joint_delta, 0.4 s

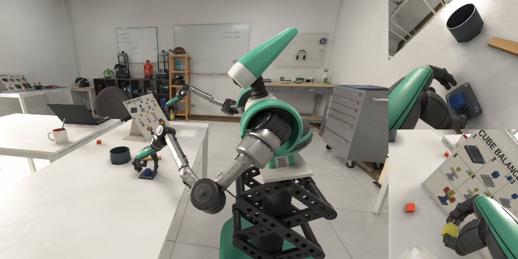R joints 66 62 -25 83 72 -78 -8, 621 -433 152, 0 0 -100, 97 24 0, 20, tips 16 28 124, 24 62 126, 6 63 126, -10 43 56, -22 42 51. L joints 56 29 -43 109 23 -91 47, 586 107 31, 0 -1 -100, -100 -3 0, 60, tips 15 -10 124, 23 -84 125, 6 -84 125, -10 -41 65, -21 -40 58. Torso joints 130. Base. Camera 234 856 497, 16 -93 -32, -98 -17 0

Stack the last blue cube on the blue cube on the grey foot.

R500500500500500500500485t502512497i499493498m500495498r500500500l501500500 L531482501515547485441501t500500500i500500500m500500500r500501500l500500501 B500500500
